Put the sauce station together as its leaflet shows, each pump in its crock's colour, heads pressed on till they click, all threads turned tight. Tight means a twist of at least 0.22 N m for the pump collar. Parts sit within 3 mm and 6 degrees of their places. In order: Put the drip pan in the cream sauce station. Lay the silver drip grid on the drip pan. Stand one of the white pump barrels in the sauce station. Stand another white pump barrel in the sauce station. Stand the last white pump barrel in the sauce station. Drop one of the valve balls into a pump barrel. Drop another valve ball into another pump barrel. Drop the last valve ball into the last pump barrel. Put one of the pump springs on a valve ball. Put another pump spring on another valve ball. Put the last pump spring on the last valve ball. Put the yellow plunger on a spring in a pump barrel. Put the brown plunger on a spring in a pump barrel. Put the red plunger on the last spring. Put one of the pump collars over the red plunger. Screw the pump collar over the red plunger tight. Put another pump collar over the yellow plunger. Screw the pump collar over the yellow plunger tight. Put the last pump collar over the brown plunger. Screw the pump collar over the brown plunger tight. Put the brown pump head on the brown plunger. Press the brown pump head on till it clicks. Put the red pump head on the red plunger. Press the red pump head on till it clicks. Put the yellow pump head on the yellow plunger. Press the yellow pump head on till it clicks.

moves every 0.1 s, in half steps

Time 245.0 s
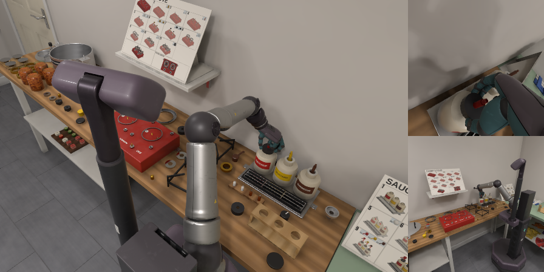C540 R580698469500600500598500482046t513517624i525577625m507577626r490543556l478542551e505620400

Rt500496500i500504500m500504500
Rt502492500i499508500m500508500r500499502l500499501
Rt502493500i499508500m500507500r500500504l501497503
Rt502496500i499504500m500503500r500499504l501498505
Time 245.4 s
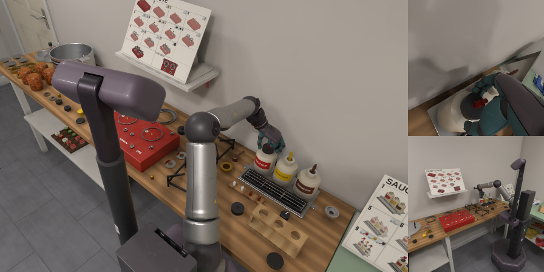C540 R580698469500600500598500481060t513510624i524584625m507585626r490543558l478540552e505620401

Rr500497504
Rr500497504l500500502
Rr500500503l500501503
Rr500501504
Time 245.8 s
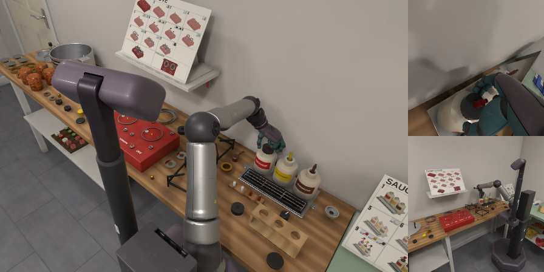C540 R580698469500600500598500481061t514509624i524585625m507585626r490540563l479539556e505620401

R502498496r500500502l500500503
Rr500500502
Rr500499501
hold
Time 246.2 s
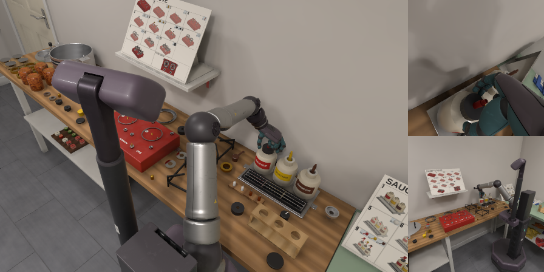C540 R580698469500600500598500481061t514509624i524585625m507585626r490541565l478539559e505620401

hold
R500480496
R496462494500498500500t501499500i500501500m500502500
R481456481500494500500
R460464465500488500500
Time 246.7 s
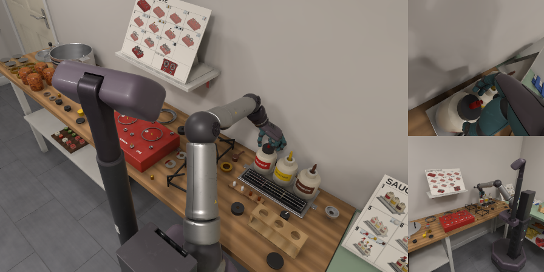C540 R580694469500600500598500482063t515508624i524585625m507586626r490540566l478539559e505618399

R431476445500478500500t500499500i500501500
R406484432500472500500
R384492428500468500500
R374498432500466500500
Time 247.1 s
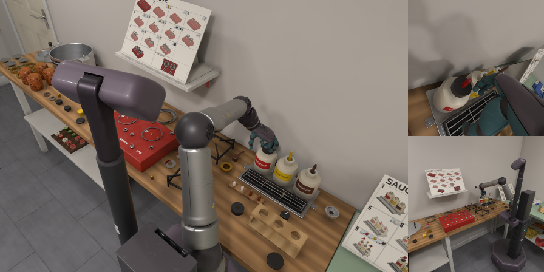C540 R567691460500600500600500495064t515508624i524586625m507586626r490540566l478539559e499609384

R367502445500466500500
R362506459500464500500
R359510479500464502500
R358516499500464502500
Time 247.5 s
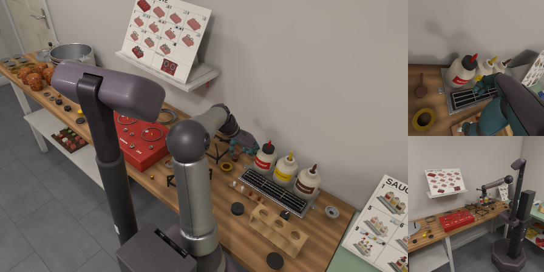C540 R546691453500600501599499514064t515508624i524586625m507586626r490540566l478539559e497603368

R364520523500466502500
R369522547500466500500
R381526570500466500500
R392528587500466500500
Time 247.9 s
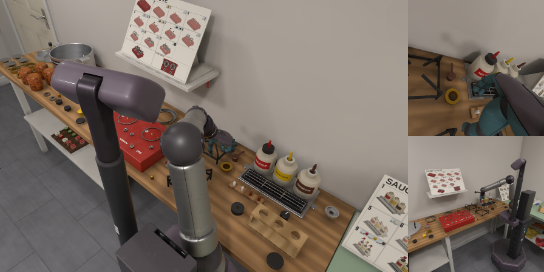C540 R527694457500600501595500530064t515508624i524586625m507586626r490540566l478539559e493603367

R407530602500464500500
R417530611500464502500
R428532618500464502500
R436532622500466502500
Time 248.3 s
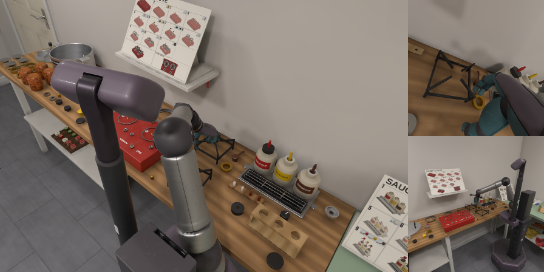C540 R511700475500600500587500550064t515508624i524586625m507586626r490540566l478539559e488609379

R442532626502466500500
R445532629502466500500
R447534629502464500500
R449536629502464500500
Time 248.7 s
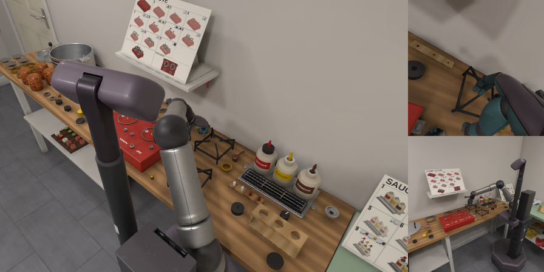C540 R501705496500600500576500565064t515508624i524586625m507586626r490540566l478539559e485618394

R451538629502464500500
R452540627502466500500
R448542623502466502500
R446544615502468502500
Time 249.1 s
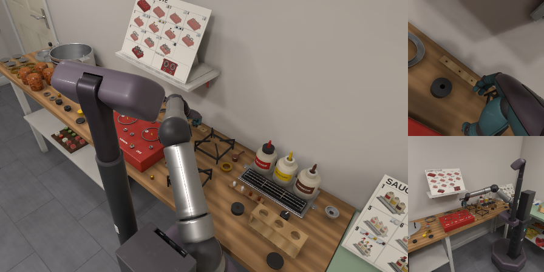C540 R494711514500600499564500577064t515508624i524586625m507586626r490540566l478539559e486632408

R452546591502472502500
R462542566502478500500
R476530536502486500500
hold
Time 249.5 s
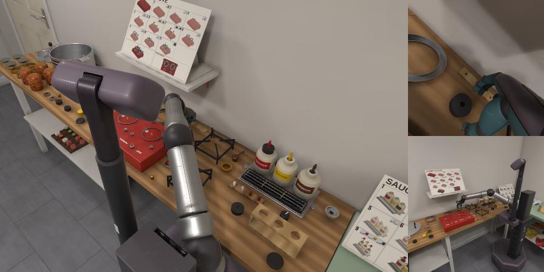C540 R487718528500600499552501585064t515508624i524586625m507586626r490540566l478539559e487645418

hold
hold
hold
R496508500
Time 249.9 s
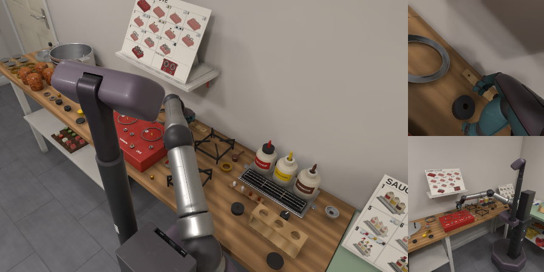C540 R485719530500600500550500586064t515508624i524586625m507586626r490540566l478539559e487646418

R494520502
R492532503
R494536502
R496532500
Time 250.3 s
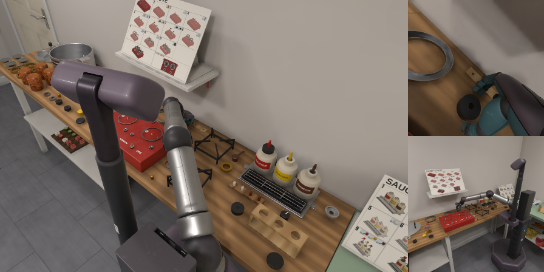C540 R484724530500600500550500586064t515508624i524586625m507586626r490540566l478539559e487649420

R498524498t500506500i500495500m500495500
R500514498500498500500
Rt500506500i500495500m500495500
Rt500505500i500495500m500495500
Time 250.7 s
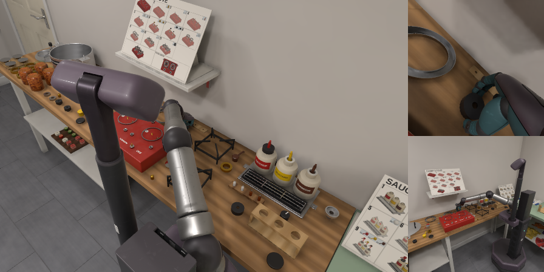C540 R484727531500600500550500587053t515513624i524581625m507581626r490540566l478539559e486651420

Ri500495500m500495500
Rt500504500i500495500m500494500
Rt500499500i500495500m500494500
Rt500502500i500499500m500499499
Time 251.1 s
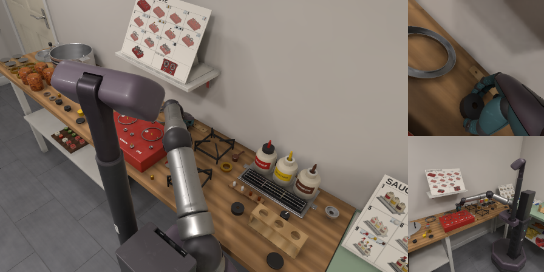C540 R484727531500600500549500587048t515513624i524576625m507576626r490540566l478539559e487651420

Rt500508500i499498500m500498499r500500498l501500499
Rt501514499i499498500m500497499r500500497l501500497
Ri499496500
R500494496t501513498i500493499m499493498r500500497
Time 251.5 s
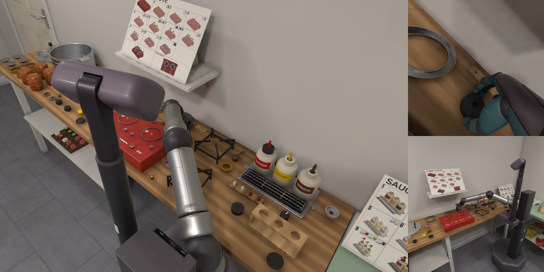C540 R484727531500600500549500587046t515517625i523578626m507578626r490540563l479539557e487651420

R501482492t500512498r500500497l501500498
R505466482502496500500m500492498l501501498
R521450459502486500500m500493499r500500497l500501498
R541440431500476500500
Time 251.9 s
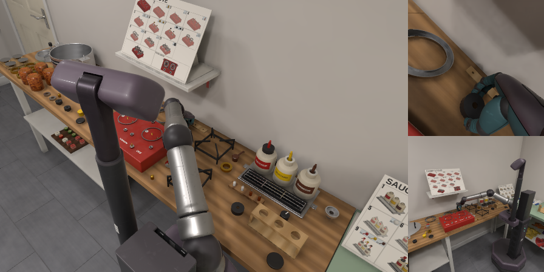C540 R486722528500600501546500589046t515516624i524576625m506577625r490540560l479540554e487646418

R562436408500468500500t501512498r500501497l500500498
R577436395500462500500
R589438392500460500500i499494499l500501498
R595440392500458500500
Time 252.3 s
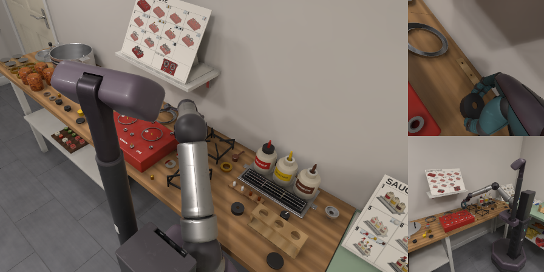C540 R498713512500600501528500596046t515516624i524576625m506577626r490541557l479541552e498626406

R601444394500458500500r499501499
R605444399500458500500
R609446401500460500500
R610446405500460498500r500501499l500501499
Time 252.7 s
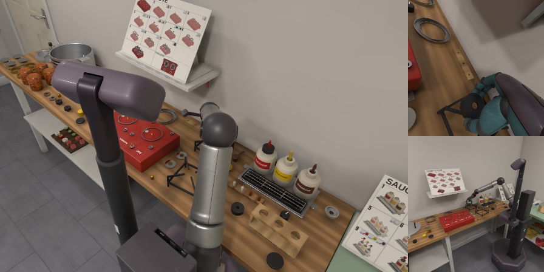C540 R512705499500600501508500600046t515516624i524576625m506576626r490541557l478541552e516613392

R612448407500460500500
R616448409500458500500
R620450412500458500500
R622450414500458500500
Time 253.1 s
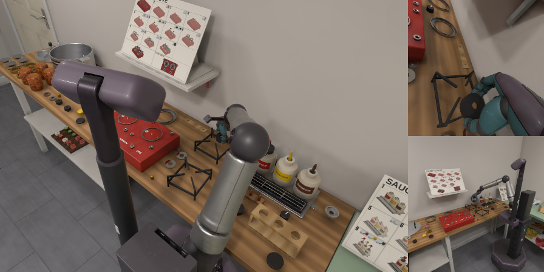C540 R533697483500600501484499599046t515516624i524576625m506576626r490542556l478542551e534610377

R624452416500458500500
R626452418500458500500
R629454422500458500500
R631456424500458500500
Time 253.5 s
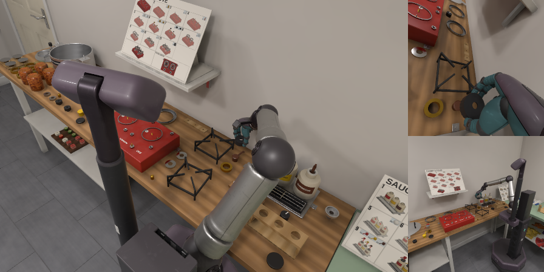C540 R550690472500600501465500594046t515516624i524576625m506576626r490542556l478542551e547611365

R633458427500458502500
R635460429500458502500
R637462433500460500500
R638466439498460500500
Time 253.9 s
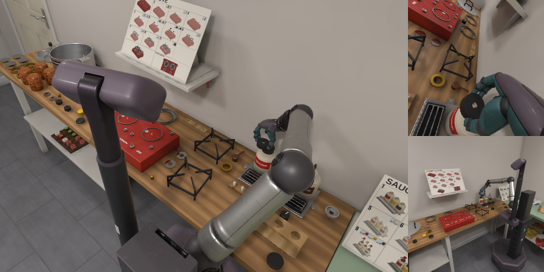C540 R571684462500600501445499583046t515516624i524576625m506576626r490542556l478542551e558616359

R638470445498460500500
R638476451498460500500
R619490464500466500500
R594504476500474500500
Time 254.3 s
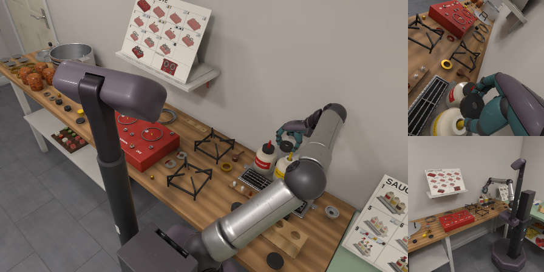C540 R594680454500600501427499568046t515516624i524576625m506576626r490542556l478542551e569626362

R557524488498484500500
R528538494
R508536497
hold
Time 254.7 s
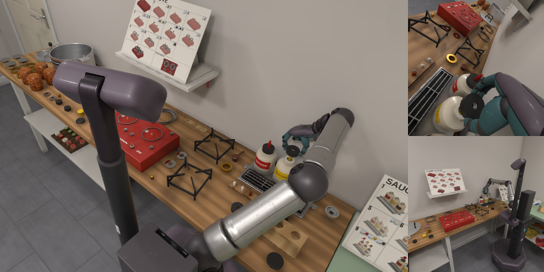C540 R600685453500600500423500564046t515516624i524576625m506576626r490542556l478542551e574632365

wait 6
R498498500
hold
hold
R498500500
R496504502
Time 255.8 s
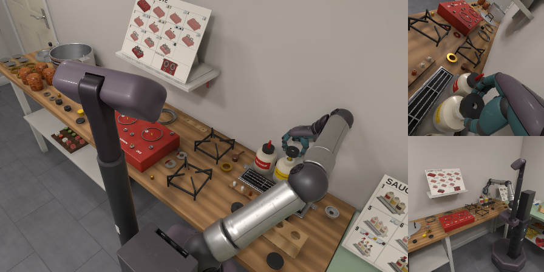C540 R600686453500600500424500564046t515516624i524576625m506576626r490542556l478542551e574632366

R494508504
R494512502500498498500
R496512502
R496514500
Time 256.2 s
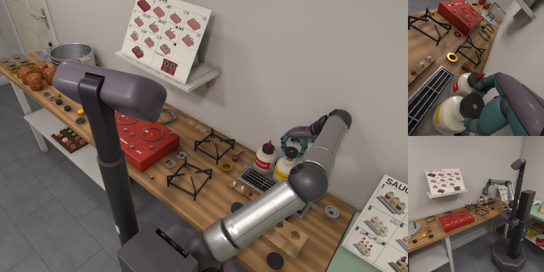C540 R599688454500600500423500564046t515516624i524576625m506576626r490542556l478542551e574633366

R498514498
R498514498
R500512496
R500512498
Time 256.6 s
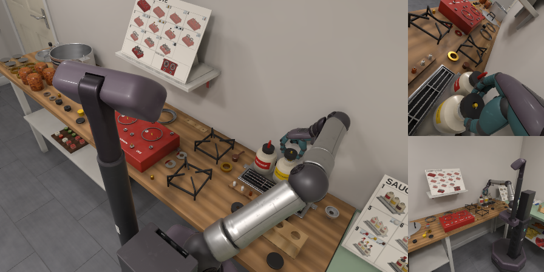C540 R599690454501600500423501564046t515516624i524576625m506576626r490542556l478542551e574633366

R500512498
R498512498
R498512496
R498514496
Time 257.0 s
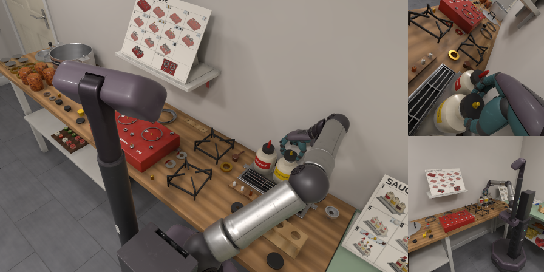C540 R599692454501600500423501564046t515516624i524576625m506576626r490542556l478542551e575633365

R500514496
R500514496
R500512496
R498510498
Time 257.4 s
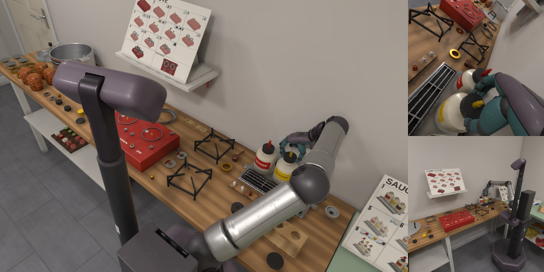C540 R599694453500600500423501564046t515516624i524576625m506576626r490542556l478542551e575634365

R498508498
R498508498
R498508498
hold
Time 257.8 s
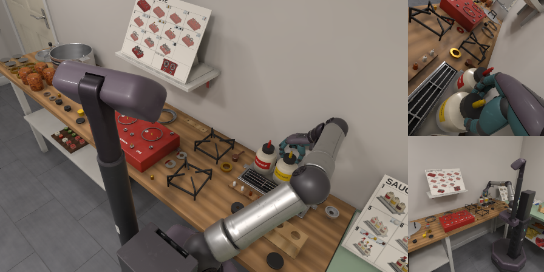C540 R599696453501600500423501564046t515516624i524576625m506576626r490542556l478542551e575634365

hold
hold
Rt501508499i499496499m501497499r500501500
R500498498502508500500t500502500i500499500m500499500r500501500
R500498498502546500500t500501500i500499500m500499500r500499500
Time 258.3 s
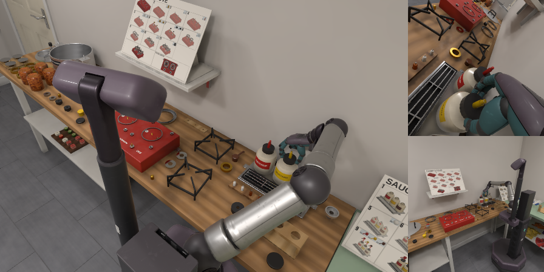C540 R599696453500600500423500564047t515515624i524576625m506576625r490543556l478542551e575634365

R500498498502592500500t500501500i500499500r500499500
R498498498500628500500i500499500m500499500
R498500498500646500500r500498510l501497509
R498500498502648500500t501507500i499497500m500497499r500499509l501497508
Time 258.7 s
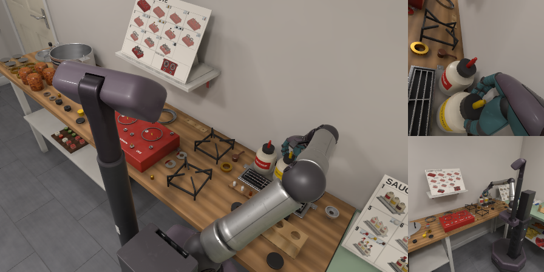C540 R599696454500600499479501598048t514514624i524576625m506576626r490540561l479540555e565621357

R500500496502646500500t502512499i499496500m500495499r500500505l501498504
R500498496504634498500t502514498i499495499m500494498r500500497l500500498
R500498496502622498500r500500497l501500497
R498496498502610498500i499494499r500500497l501501498
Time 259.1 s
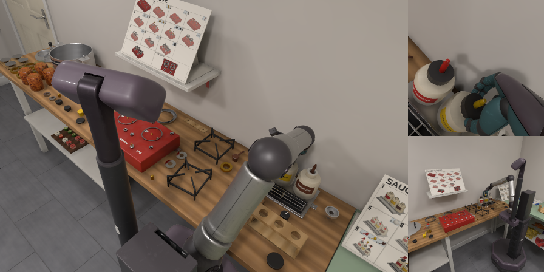C540 R599697453499600499549501587046t514516624i524577625m506576625r490540561l479539555e544608362

R498496498502606498500t502511499m500493499r500500497l501501498
R498496498502606498500l500500498
R498496500502608498500
R500496500500620498500i499493499m500492498r500501498l500500498e426522591
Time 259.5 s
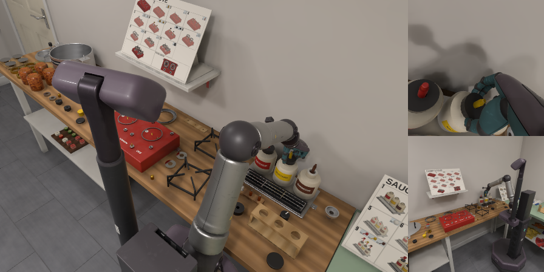C540 R599697453498600501588501547046t514516624i524577625m506577626r490540559l479540553e527606374

R500494500498632498500t502510499m500493498
R500494500498630496500t502509499i499494499
R498494500498614496500t502507499i500495499m500495499l500501499
R498496500498580496500t500503500i500498500m500498500l500501500
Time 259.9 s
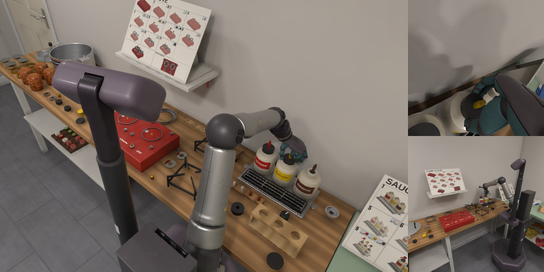C540 R600697453499600501599501489046t514516624i524576625m506576625r491541557l479540552e520612389

R498496500498540498500t500499500i500501500m500501500l500500501
R498496500498478498500t500498500i500504500m500503500l500499501
R498498498500420500500t501496500i500505500m500505500
R498498496500384500500t501495500i500506500m500506500r500500503l500500502
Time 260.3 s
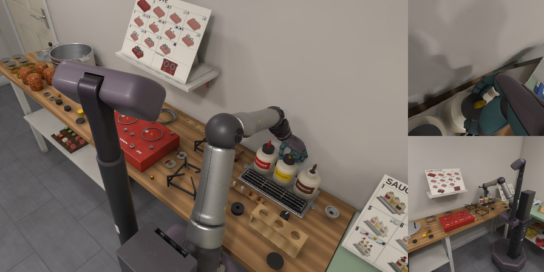C540 R599697454500600500599500486052t514513624i524580625m506580626r490541557l478540552e519613390

R498498496500370500500t501496500i500504500r500499504l500500503
R498498498500372498500t501498500m500502500r500499503l500499503
R500498498502382498500r500499505l500500502
R500496498502390496500l500500502
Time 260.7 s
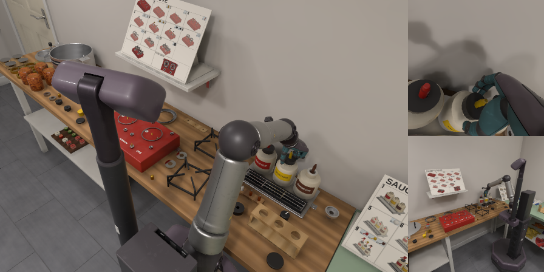C540 R599697453499600499582502558059t515510624i524584625m506584626r491540563l478540556e527607375

R502494498502394498500r500500504
R502494498502392498500l500500502
R502494498502390498500l501499503
R502494498504380500500r499500501
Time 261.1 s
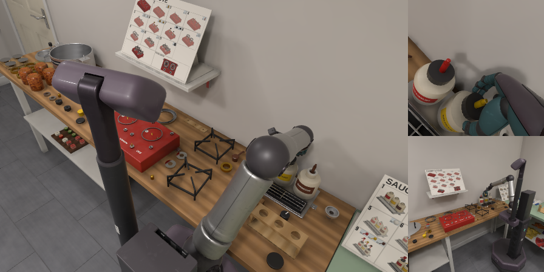C540 R599697453500600498537502593059t515510624i524584625m506584626r491540565l479539559e543608363

R500492498504366500500
R500492498504354502500
R502492498504348502500
R502494496504358502500
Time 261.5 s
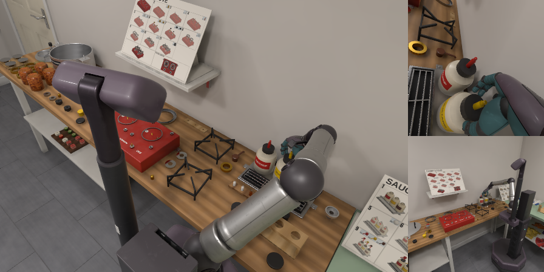C540 R599697454501600499462502592059t515510624i524584625m506584626r490540566l479539560e564620357

R502498496504378502500t500503500i499497500m500497500
R500500494502412502500t500505500i499495500m500495500
R500500496500448502500t500505500i500495500m500495500
R498498496500476502500t500505500i500495500m500495500
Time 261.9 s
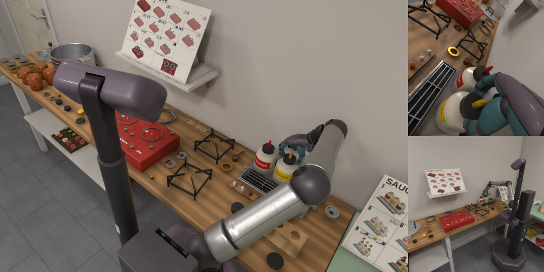C540 R599697453501600501425500567052t515513624i523580625m506580626r490540566l479539560e575633364

Rt500501500i501500500m500499500
Rt500504500i500499500m500498499r500500499l500500499
Rt500509499i500497500m500497499r500500497l500500497
Rt500511499i499496500m500496499l501500497
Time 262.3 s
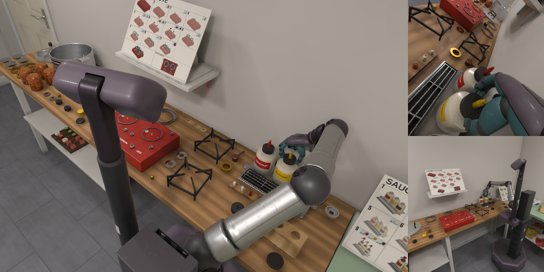C540 R599696453500600501423500564047t515515624i524578625m506577625r490540564l478539558e576634365

Rr500500497l501501497
R498498500500502500500t501512499i499494500m500494499r500500497l501501497
R498498500500534500500i500493499
R498498500500578500500m500494499r500500497l500500498e465442448
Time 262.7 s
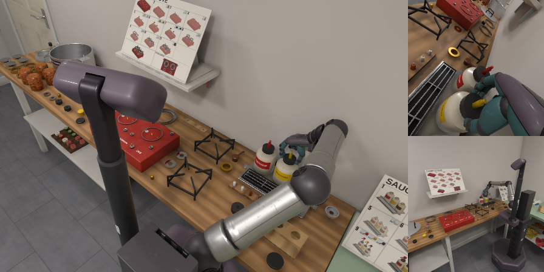C540 R599696453500600500425500566046t515515625i524577626m506576625r490540561l479540555e575634364

R498498498500620500500i500495499r500501497l500500498
R498500498500642500500t501511498i499497499m500496499
R498500498502648500500t501510499i499497500m500497500r500501498l500501498
R498500498502646500500t501509499r500501498
